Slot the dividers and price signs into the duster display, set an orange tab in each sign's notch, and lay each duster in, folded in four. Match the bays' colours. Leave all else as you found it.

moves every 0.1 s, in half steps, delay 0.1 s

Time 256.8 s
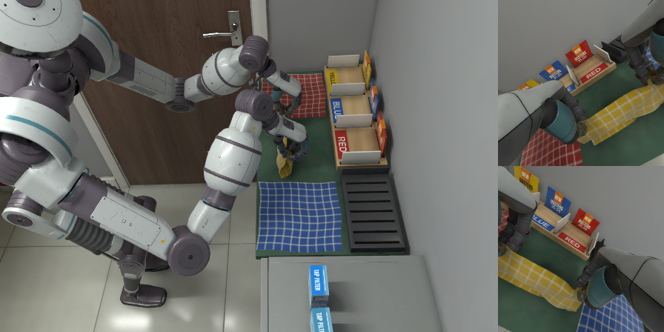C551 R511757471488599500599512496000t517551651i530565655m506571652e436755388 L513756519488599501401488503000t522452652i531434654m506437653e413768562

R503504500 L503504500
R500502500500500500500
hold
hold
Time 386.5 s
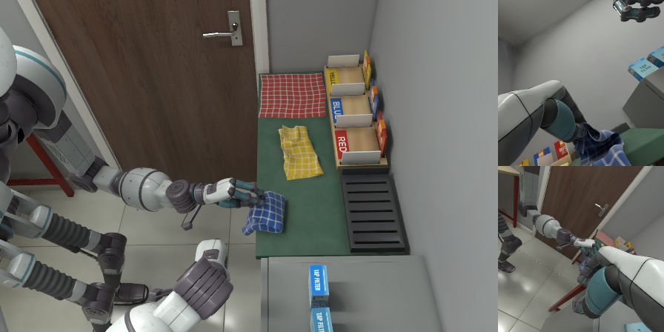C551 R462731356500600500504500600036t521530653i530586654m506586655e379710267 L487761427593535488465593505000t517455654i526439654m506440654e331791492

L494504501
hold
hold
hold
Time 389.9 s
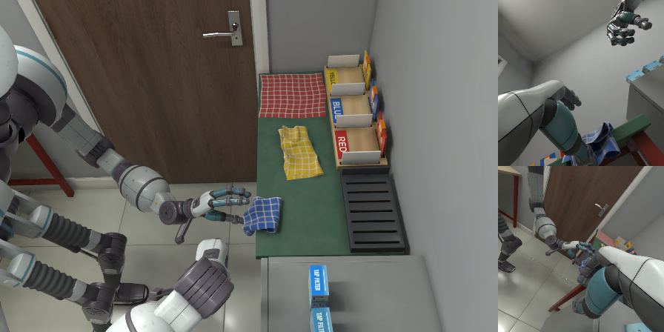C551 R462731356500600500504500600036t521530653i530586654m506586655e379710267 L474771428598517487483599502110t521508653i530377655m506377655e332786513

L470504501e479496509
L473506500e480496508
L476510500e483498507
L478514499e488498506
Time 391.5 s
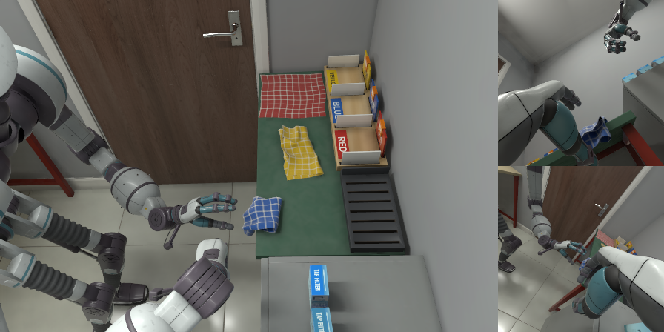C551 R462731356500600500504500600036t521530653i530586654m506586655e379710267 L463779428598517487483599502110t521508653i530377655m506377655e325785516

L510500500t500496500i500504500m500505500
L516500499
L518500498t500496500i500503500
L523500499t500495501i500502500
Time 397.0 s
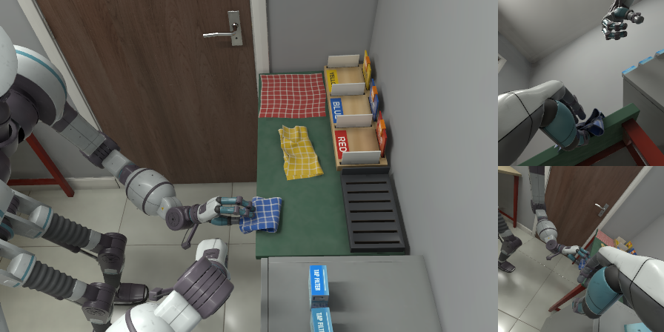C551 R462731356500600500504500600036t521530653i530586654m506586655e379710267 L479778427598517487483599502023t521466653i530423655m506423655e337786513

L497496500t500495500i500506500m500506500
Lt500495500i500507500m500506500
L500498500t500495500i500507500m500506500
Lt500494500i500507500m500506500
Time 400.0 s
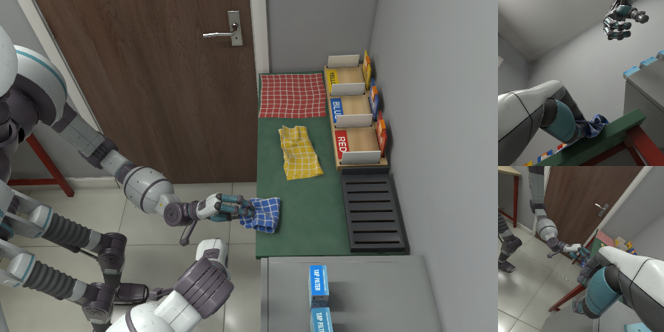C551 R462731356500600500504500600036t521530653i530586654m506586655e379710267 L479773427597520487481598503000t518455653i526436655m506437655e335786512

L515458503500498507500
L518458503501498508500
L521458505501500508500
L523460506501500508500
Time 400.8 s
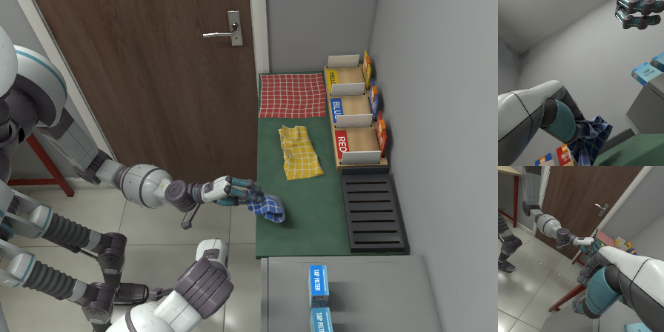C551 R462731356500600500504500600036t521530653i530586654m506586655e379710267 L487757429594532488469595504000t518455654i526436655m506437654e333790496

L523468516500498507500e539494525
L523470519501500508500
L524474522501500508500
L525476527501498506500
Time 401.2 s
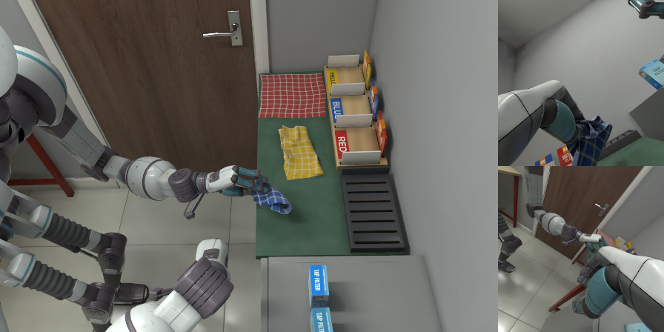C551 R462731356500600500504500600036t521530653i530586654m506586655e379710267 L492750432592537488463593505000t518455654i526436655m506437654e341789501

L523476526501498506500
L520478524501500506500
L516484519501500506500
L512490514
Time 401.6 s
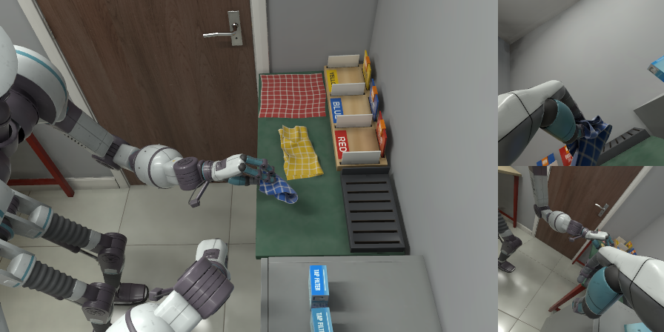C551 R462731356500600500504500600036t521530653i530586654m506586655e379710267 L497745438591541489459591505000t518455654i526436655m506438654e350786510

L507492507
L502496504
hold
hold
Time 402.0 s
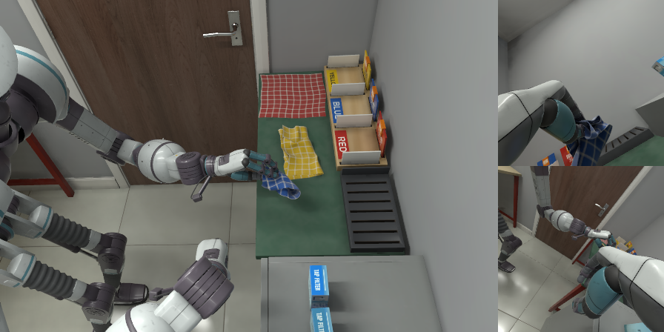C551 R462731356500600500504500600036t521530653i530586654m506586655e379710267 L499743440590542490458591505000t518455654i526436655m506438654e353784513

hold
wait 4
L506496509500498503500
L513494519e519488526
L521490532500500503500
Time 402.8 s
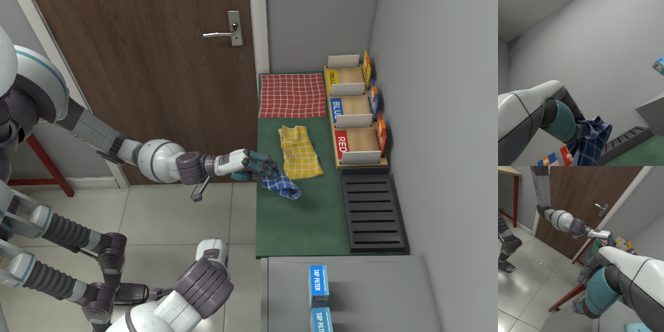C551 R462731356500600500504500600036t521530653i530586654m506586655e379710267 L499743441590543490457590505000t518455654i526436655m506438654e353784514

L529490542499500504500
L535484552501498506500
L537484555500498507500
L539484559500498507500e536460557
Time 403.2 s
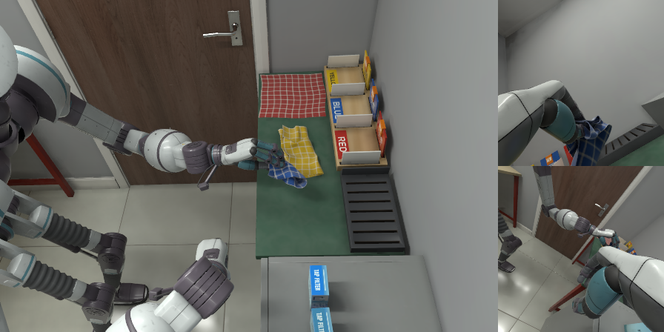C551 R462731357500600500504500600036t521530653i530586654m506586655e379711267 L505741449589545491455589505000t518455654i526436655m506438654e359779522

L539484562501498508500e534458559
L539482562503498507500e532458555
L538484561501498506500e530458551
L538484561501498506500e527458549
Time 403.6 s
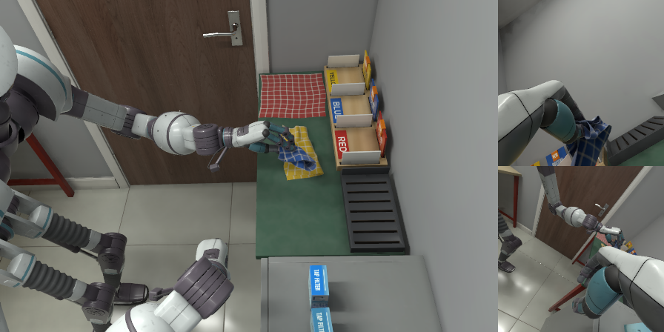C551 R462731357500600500504500600036t521530653i530586654m506586655e379710267 L513737463586550493450587504000t518455654i526436655m506438654e366771534

L536486563501498506500e522460545
L535490564501498506500e516460543
L534490566499498504500e513462541
L531492566e508464540
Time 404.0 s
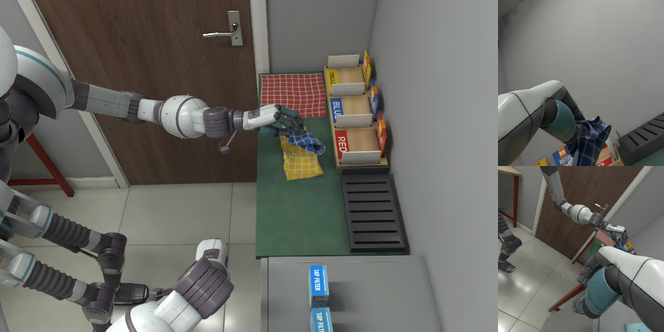C551 R462731356500600500504500600036t521530653i530586654m506586655e379710267 L521734476584553494447584504000t518455654i526436655m506438654e371762544

L530494568500498503500e507464539
L530494568500498503500
L530494568500498503500
L529496567500498503500
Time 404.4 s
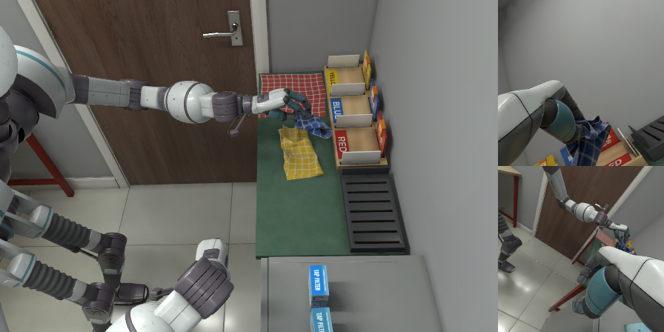C551 R462731356500600500504500600036t521530653i530586654m506586655e379710267 L528733491583555495445583503000t518455654i526436655m506438654e372755552

L530494568500498503500
L531494566500500503500
L531494566500500503500e508458533
L530494568500498503500e510458531
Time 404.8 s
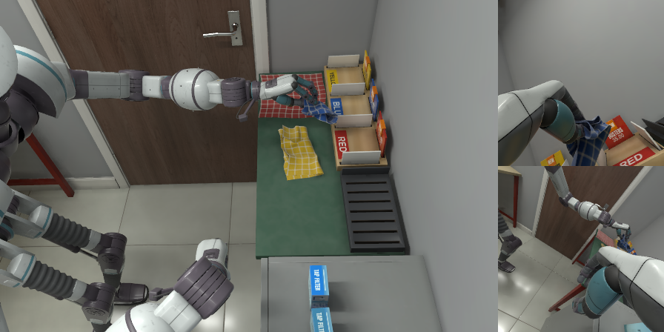C551 R462731356500600500504500600036t521530653i530586654m506586655e379710267 L534732506582557496443582503000t518455654i526436655m506438654e374748558

L531496566500498503500
L536500560500498503500
L542500554500498503500
L551504546499500504500
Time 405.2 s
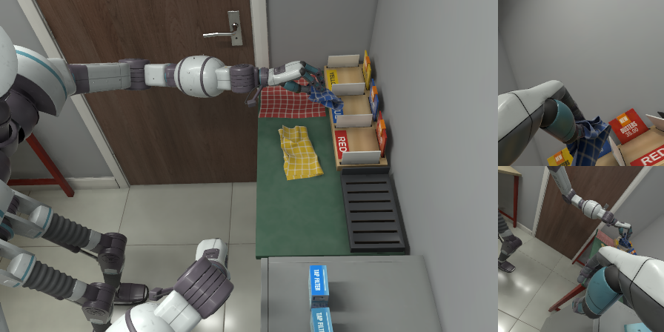C551 R462731357500600500504500600036t521530653i530586654m506586655e379711267 L541731520581558497442581502000t518455654i526436655m506438654e376740563

L557506540
L562508537500500503500
L564512531502498504500
L559510527
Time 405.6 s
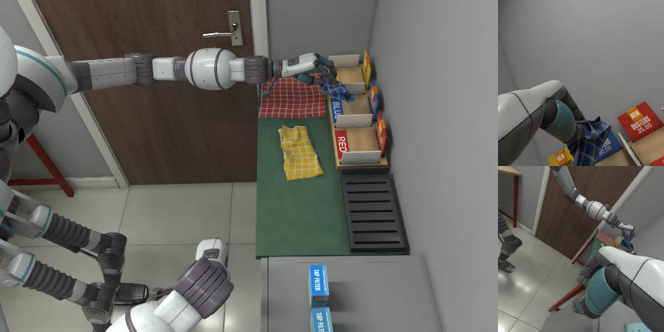C551 R462731357500600500504500600036t521530653i530586654m506586655e379711267 L553732529580560496440580502000t518455654i526436655m506438654e385734563

L551508521500500503500
L538506515
L526504511
L514504505
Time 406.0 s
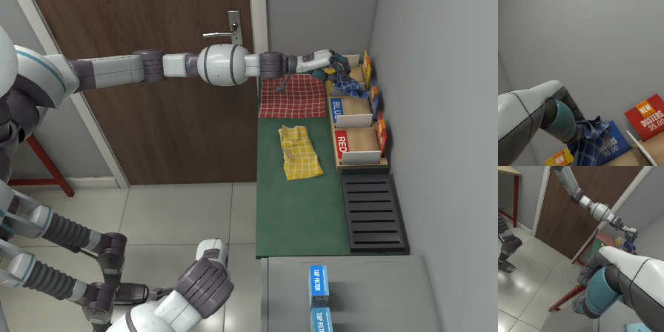C551 R462731356500600500504500600036t521530653i530586654m506586655e379710267 L564734535579562497438579502000t518455654i526436655m506438654e394730560

L504500501
hold
hold
hold
hold
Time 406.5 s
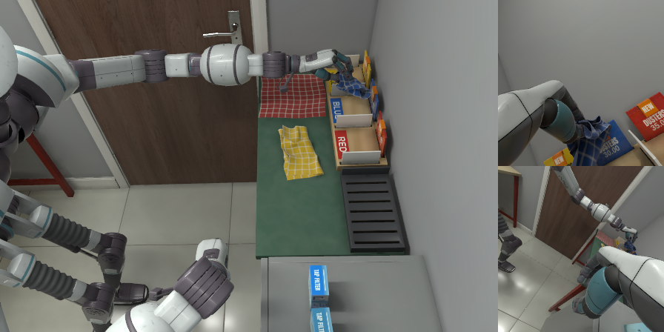C551 R462731356500600500504500600036t521530653i530586654m506586655e379711267 L566734535579562497438579502000t518455654i526436655m506438654e395729559

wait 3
L504502501500502500500
L509504501500504500500
L513504502499508502500
L516508502499510502500
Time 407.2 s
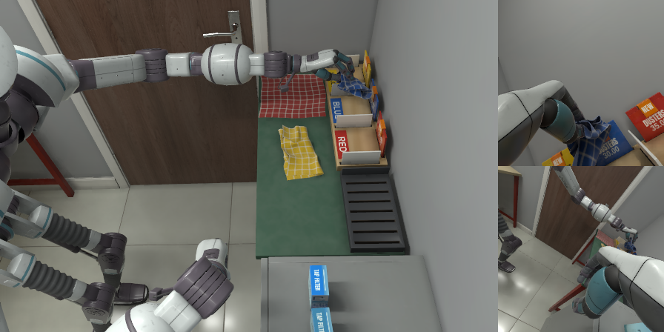C551 R462731356500600500504500600036t521530653i530586654m506586655e379711267 L567735535579562495438579504000t518455654i526436655m506438654e396728559

L519508504500512500500
L520512502500514500500
L522508503500516500500
L522510503500514500500
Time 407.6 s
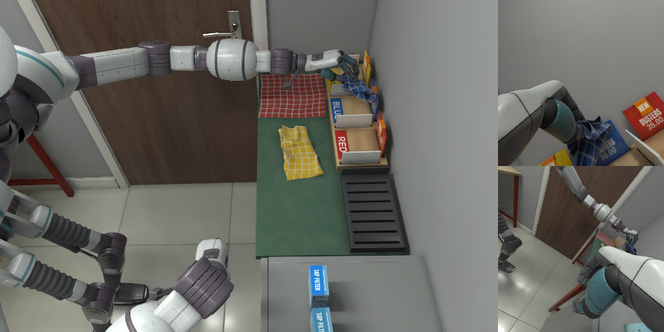C551 R462731356500600500504500600036t521530653i530586654m506586655e379711267 L572737535578562488439579509000t518455654i526436655m506438654e401722560

L521512505499512502500
L519516504499512502500
L518516506500510500500
L515520503500508500500
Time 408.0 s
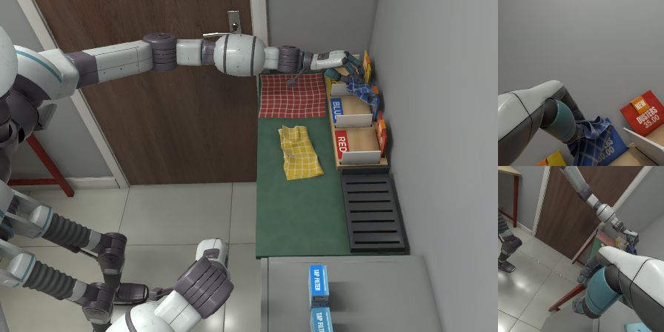C551 R462731356500600500504500600036t521530653i530586654m506586655e379710267 L576739536576561481440579515000t518455654i526436655m506438654e407714558

L512522501500506500500
L507522500502504501500
L502524501
L499522502500498500500
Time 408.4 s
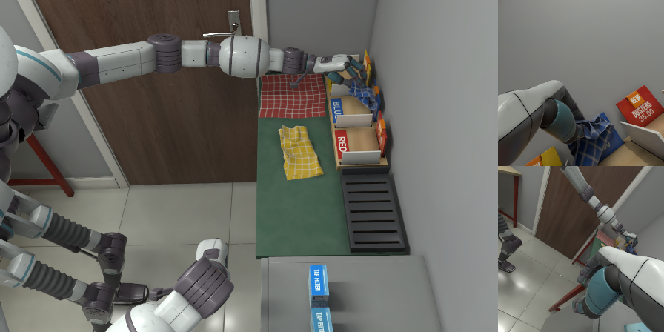C551 R462731356500600500504500600036t521530653i530586654m506586655e379711267 L578744536576562478441579518000t518455654i526436655m506438654e411713555

L493524500500496500500
L491524499500496500500
L490520500500494500500
L491518499
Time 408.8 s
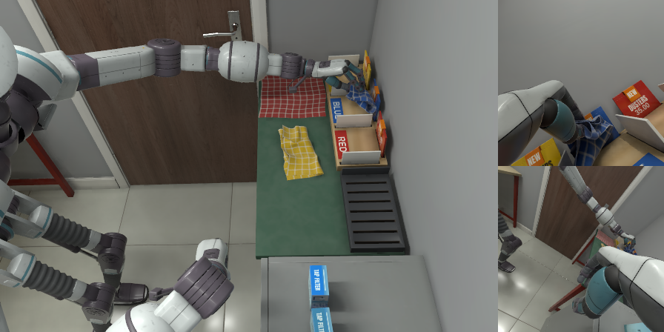C551 R462731356500600500504500600036t521530653i530586654m506586655e379711267 L577749537576562480440579516000t518455654i526436655m506438654e410717554

L493512500500496500500
L494508501
L496506499
hold
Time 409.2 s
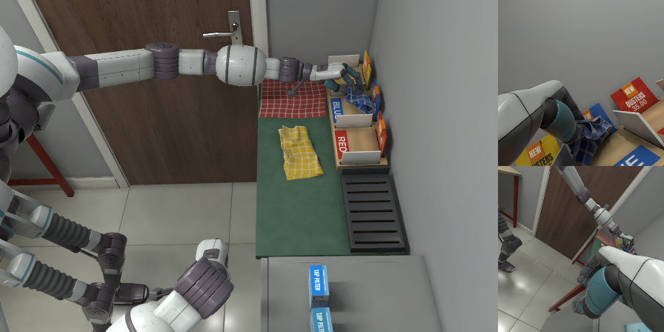C551 R462731356500600500504500600036t521530653i530586654m506586655e379711267 L575752537576562482440578514000t518455654i526436655m506438654e408721554

hold
hold
L500494500500498500500
L497488500
L494482501498496499500
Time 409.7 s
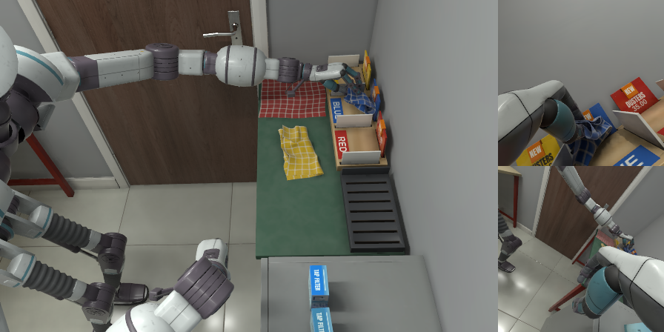C551 R462731356500600500504500600036t521530653i530586654m506586655e379711267 L575751536576562482440579514000t518455654i526436655m506438654e407721554

L492476501500496497500
L490472500500494497500
L489468502501494498500
L489466502500494500500
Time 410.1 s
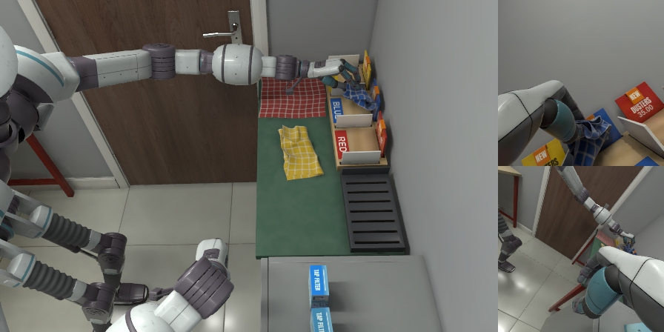C551 R462731357500600500504500600036t521530653i530586654m506586655e379711267 L573746537578561485440579511000t518455654i526436655m506438654e404723556

L490464503498494499500
L490468503500494497500
L491468506500494497500
L492468511500494497500
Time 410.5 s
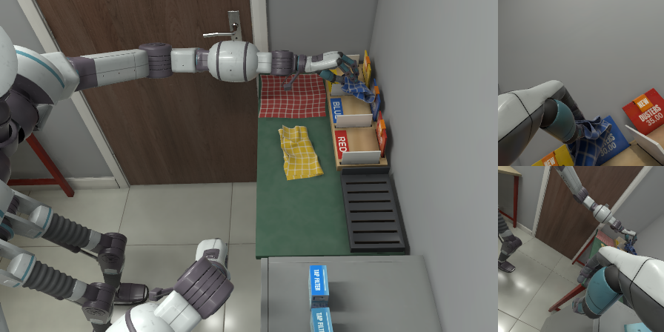C551 R462731356500600500504500600036t521530653i530586654m506586655e379711267 L571738538579560488441580509000t518455654i526436655m506438654e401723559

L494470515500494497500
L496470519501494496500
L496472519501494496500
L498476520500494497500
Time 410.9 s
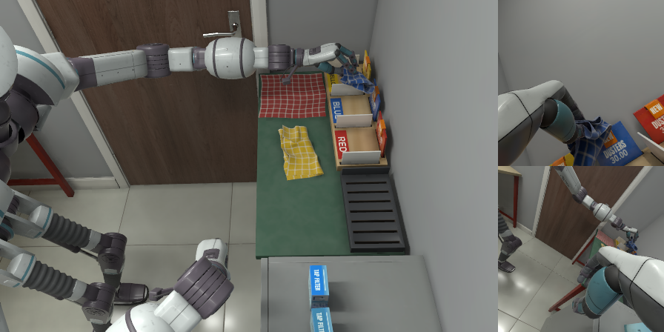C551 R462731356500600500504500600036t521530653i530586654m506586655e379711267 L570732541581558491442581506000t518455654i526436655m506438654e399724560

L501480526500494497500
L505486528501494496500
L508492530501494496500
L508498530498496496500
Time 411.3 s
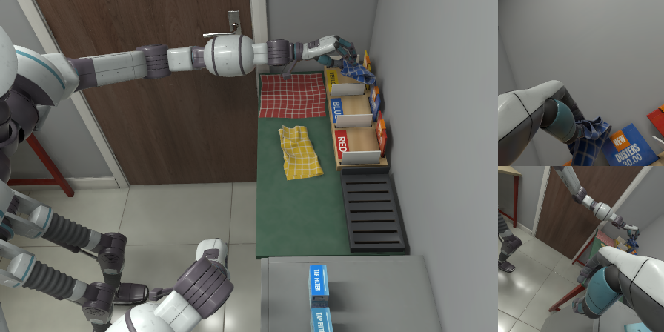C551 R462731356500600500504500600036t521530653i530586654m506586655e379711267 L570728547582556495444583504000t518455654i526436655m506438655e398725560

L508500530498496496500
L505510523
L501516516500498497500
L495524511
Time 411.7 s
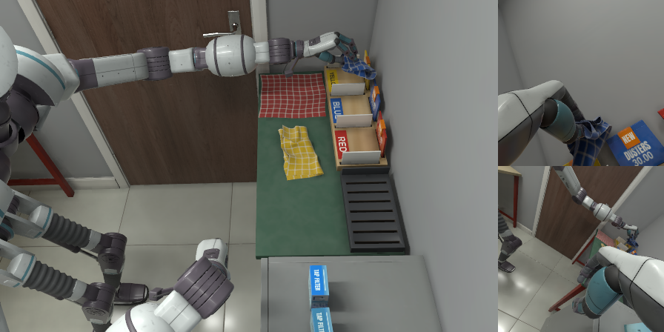C551 R462731356500600500504500600036t521530653i530586654m506586655e379711267 L572729553584554496446584502000t518455654i526436655m506438655e399726558

L491532506501500498500
L490532503502500497500
L490534500
L488534499500498497500
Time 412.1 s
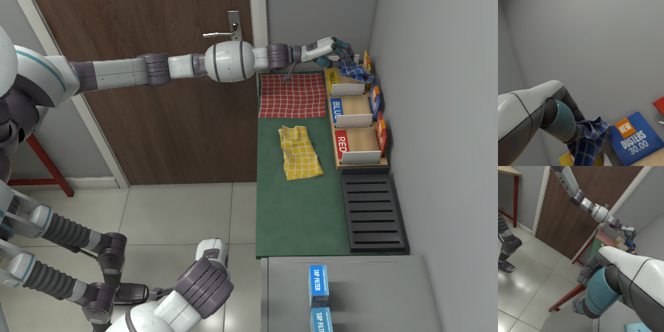C551 R462731357500600500504500600036t521530653i530586654m506586655e379711267 L570735554585553496447585502000t518455654i526436655m506438655e397731556

L487532501
L487536498500500497500
L487532498501500496500
L487530498
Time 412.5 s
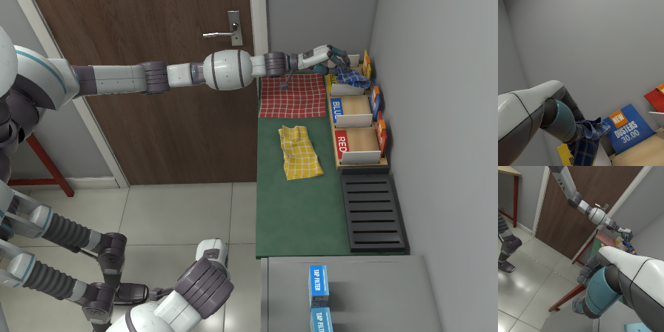C551 R462731356500600500504500600036t521530653i530586654m506586655e379711267 L567743553586551497449586502000t518455654i526436655m506438655e395738553

L491526499500500497500
L493520500
L494514498
L497506500
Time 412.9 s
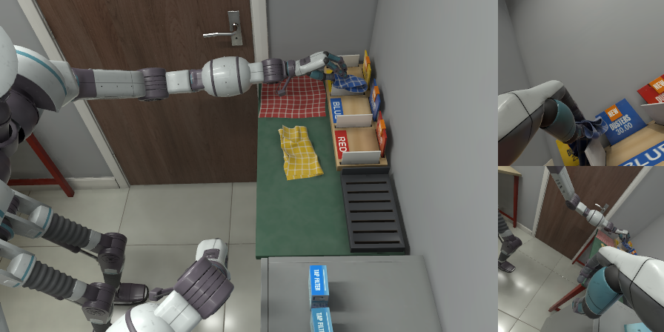C551 R462731356500600500504500600036t521530653i530586654m506586655e379711267 L565748553587550497450587502000t518455654i526436655m506438655e393743550

hold
hold
hold
hold
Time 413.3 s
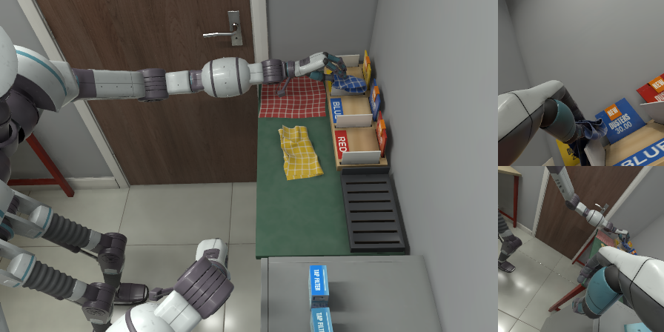C551 R462731356500600500504500600036t521530653i530586654m506586655e379711267 L565748553587550497450587502000t518455654i526436655m506438655e392744550

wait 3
L500500497
L500500493
L500502490
L500502486
L500504483
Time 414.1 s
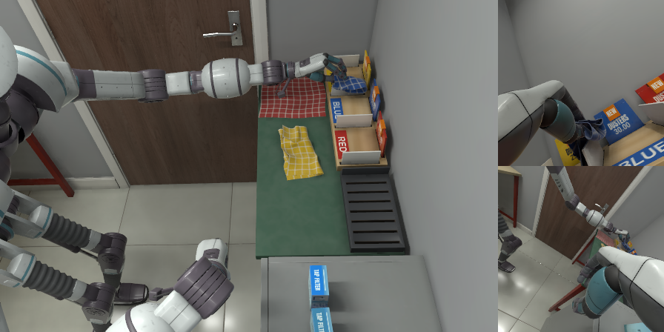C551 R462731356500600500504500600036t521530653i530586654m506586655e379711267 L565748552586550497450587502000t518455654i526436655m506438655e392744549

L501504481
L501504481
L501504481499500502500
L500506483
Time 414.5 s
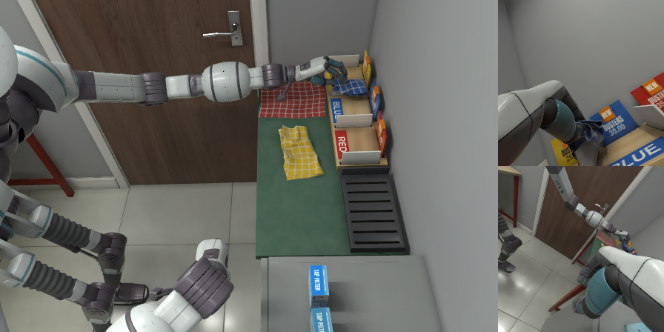C551 R462731356500600500504500600036t521530653i530586654m506586655e379711267 L565749548586550497450586502000t518455654i526436655m506438655e392747547

L500506483
L499506480502500501500
L500506483500500503500
L499508484
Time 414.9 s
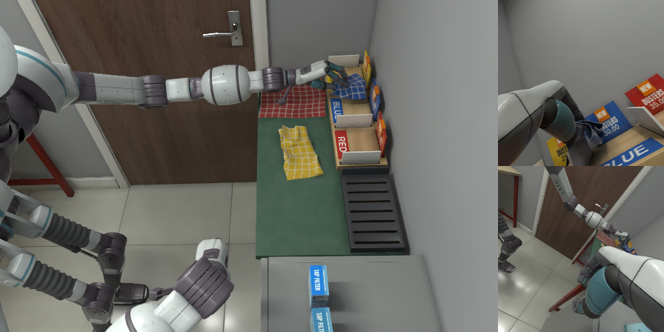C551 R462731357500600500504500600036t521530653i530586654m506586655e379711267 L565751544586551497449586502000t518455654i526436655m506438655e392748546

L499512484500500503500
L499512484
L498510486500500503500
L498512486
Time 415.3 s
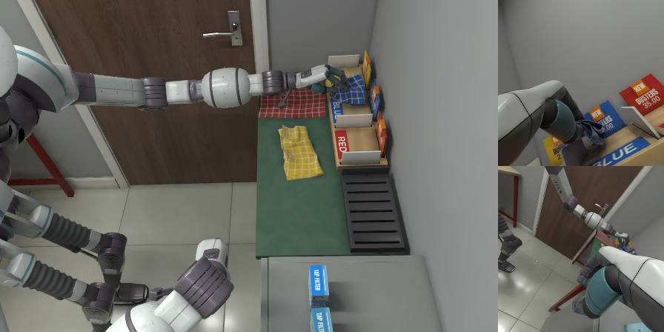C551 R462731356500600500504500600036t521530653i530586654m506586655e379711267 L565753540585553497447585502000t518455654i526436655m506438655e392750544

L499512484500500503500
L499514484
L498512486500500503500
L498514486499500504500
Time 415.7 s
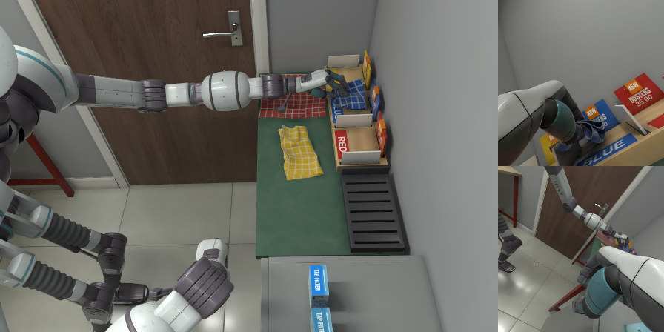C551 R462731356500600500504500600036t521530653i530586654m506586655e379711267 L564756537584554497446584502000t518455654i526436655m506438655e391751543

L496512488
L498512489500500503500
L499512492
L499508492499500502500
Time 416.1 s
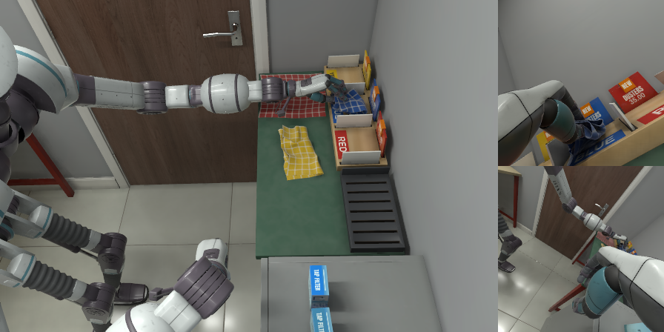C551 R462731356500600500504500600036t521530653i530586654m506586655e379711267 L564759535583556497444583502000t518455654i526436655m506438655e391752542

hold
L500502497
hold
hold
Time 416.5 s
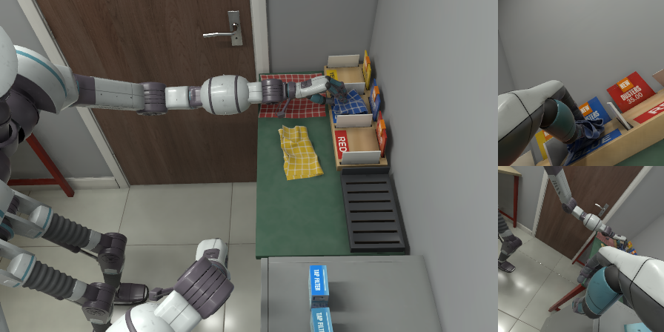C551 R462731356500600500504500600036t521530653i530586654m506586655e379711267 L563760534582557497443582502000t518455654i526436655m506438655e391753542

hold
hold
L500500497502502501500
hold
L499500494500504500500
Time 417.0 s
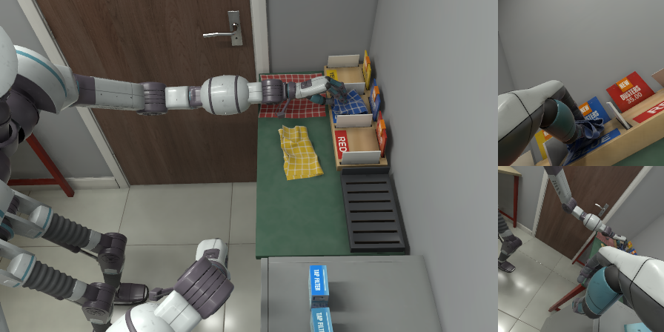C551 R462731356500600500504500600036t521530653i530586654m506586655e379711267 L563760533582557496443582502000t518455654i526436655m506438655e391752542

L499502492
L500502490500506500500
L501504488
L500504490500506500500
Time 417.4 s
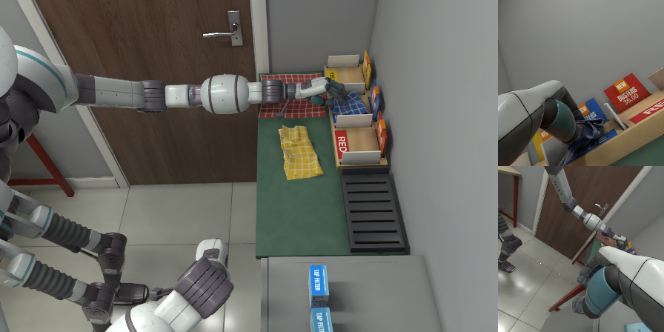C551 R462731356500600500504500600036t521530653i530586654m506586655e379711267 L563760531582557494443582504000t518455654i526436655m506438655e391751544

L498506489499506502500
L499506494502506501500
L498510499502504501500
L497510500499504502500
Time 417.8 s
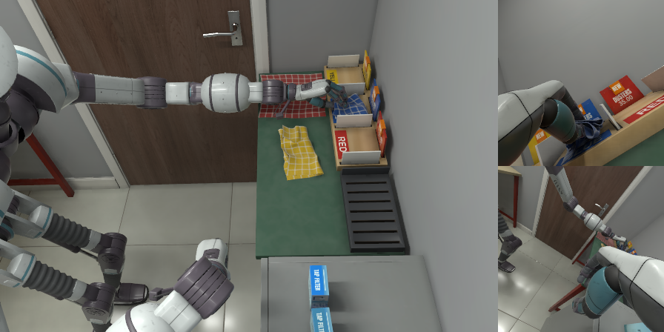C551 R462731356500600500504500600036t521530653i530586654m506586655e379711267 L563761529581557491443582507000t518455654i526436655m506438655e392749546

L497510500
L498510503
L498510503500502503500
L499506504
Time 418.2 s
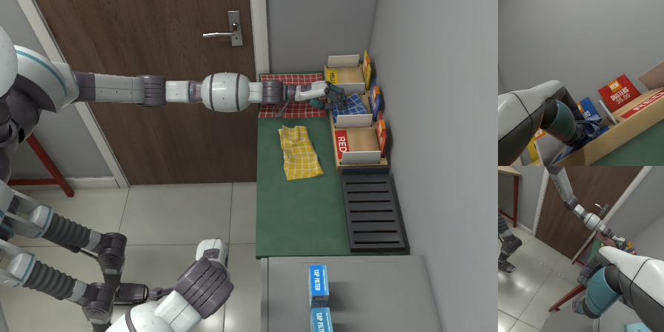C551 R462731356500600500504500600036t521530653i530586654m506586655e379711267 L563764530581558489443582507000t518455654i526436655m506438655e391748547

L499504504
hold
hold
hold
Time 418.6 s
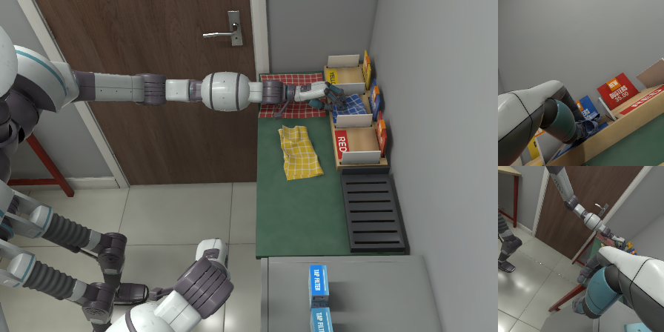C551 R462731356500600500504500600036t521530653i530586654m506586655e379711267 L562765530580559489442581508000t518455654i526436655m506438655e391747548

L500498500502498501500t506477492i503516494m500506497
L500494500t504493496i503499499m500493499
L500494500500498500500t503512499i503482500m500477501
L499492502t502519500i500476501m500481500
L498494499t501521501i500478500m500483500
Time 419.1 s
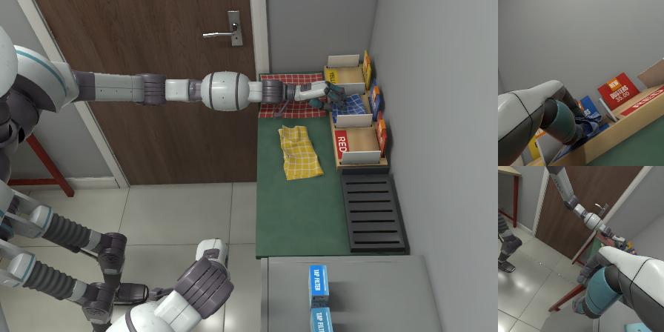C551 R462731356500600500504500600036t521530653i530586654m506586655e379711267 L562764531580559490441581508003t520455652i529432655m506430654e391747548

L497494500t500512501i500488499m500491500
L498498499t500509501i500496499m500494500
L500498500t500508501
L500498500t500507501
